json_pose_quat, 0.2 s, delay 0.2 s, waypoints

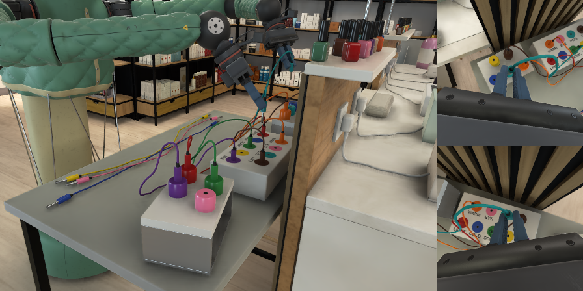R 1016 -19 212, 55 28 -79, 61 -78 15, 12. L 914 314 262, 59 -16 -79, -41 -90 -13, 12. Camera 1424 -696 425, -57 72 -39, 77 63 4
{"right": {"position": [1.016, -0.019, 0.212], "rotation": [0.038, -0.884, -0.332, -0.325], "gripper": 0.012}, "left": {"position": [0.914, 0.314, 0.262], "rotation": [0.009, 0.920, -0.221, 0.324], "gripper": 0.012}}

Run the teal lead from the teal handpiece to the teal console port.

{"right": {"position": [1.035, 0.004, 0.161], "rotation": [0.104, -0.887, -0.314, -0.322], "gripper": 0.000}, "left": {"position": [0.929, 0.315, 0.219], "rotation": [0.067, 0.918, -0.200, 0.337], "gripper": 0.000}}
